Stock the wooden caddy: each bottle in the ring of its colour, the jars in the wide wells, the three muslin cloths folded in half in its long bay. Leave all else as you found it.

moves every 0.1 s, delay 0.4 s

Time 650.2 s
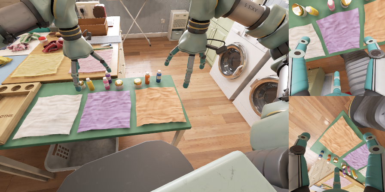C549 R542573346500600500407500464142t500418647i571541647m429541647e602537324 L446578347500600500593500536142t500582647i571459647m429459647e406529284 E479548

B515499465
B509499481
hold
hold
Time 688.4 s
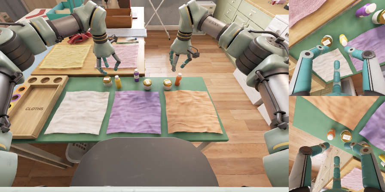C552 R544602379499600500400499499044t500470647i526515647m474515646e583549319 L457601372500600500600500501046t500531647i527485647m473485647e414542315 E500552

R521515495 L520516497500501500500
R521520495 L519521497
R516525495 L515525498
R509528496 L508528498
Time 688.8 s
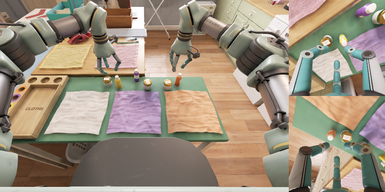C552 R545602378500600500400500499044t500470647i526515647m474515646e584549319 L458602372500600500600500501046t500531647i527485647m473485647e415543316 E500552

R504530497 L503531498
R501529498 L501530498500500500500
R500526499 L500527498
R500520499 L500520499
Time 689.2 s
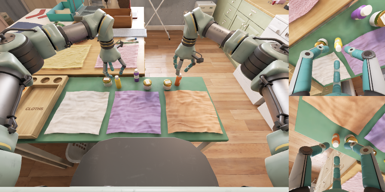C552 R551609378499600500400499500044t500470647i526515647m474515646e589553317 L464608372500600500600500500046t500531647i527485647m473485647e418546317 E500552

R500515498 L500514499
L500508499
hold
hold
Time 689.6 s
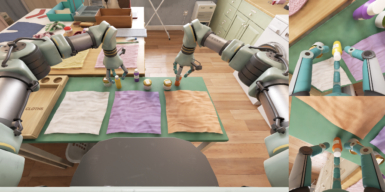C552 R552618377500600500400500500044t500470647i526515647m474515646e590559316 L465618372500600500600500500046t500531647i527485647m473485647e419552317 E500552

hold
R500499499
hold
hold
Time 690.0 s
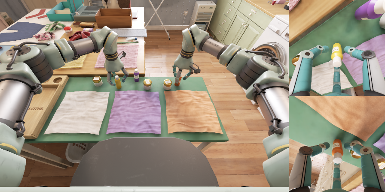C552 R552622377500600500400500500044t500470647i526515647m474515646e589561316 L465622372500600500600500500046t500531647i527485647m473485647e420555317 E500552

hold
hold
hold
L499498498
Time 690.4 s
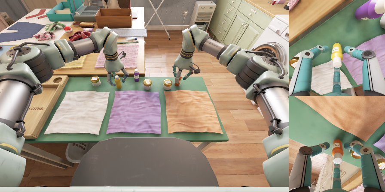C552 R552622377500600500400500500044t500470647i526515647m474515646e589561316 L465622372500600500600500500046t500531647i527485647m473485647e420555317 E500552

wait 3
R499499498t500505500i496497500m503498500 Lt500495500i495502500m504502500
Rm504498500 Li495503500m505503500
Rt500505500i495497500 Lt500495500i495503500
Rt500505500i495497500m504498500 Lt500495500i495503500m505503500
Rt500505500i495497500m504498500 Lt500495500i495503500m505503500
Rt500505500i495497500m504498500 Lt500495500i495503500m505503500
